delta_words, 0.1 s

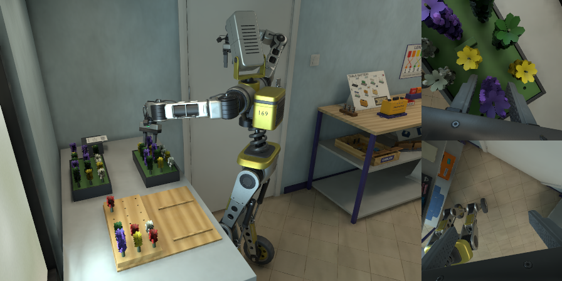R 115 364 1923, 0 100 0, 45 0 89, 110. L -330 728 1545, -9 97 -24, -93 0 36, 45. Base. Camera 839, 0 41 91, 100 0 0

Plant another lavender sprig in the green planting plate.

R right 0 L right 0 tipaway 0 open 6 B500500500
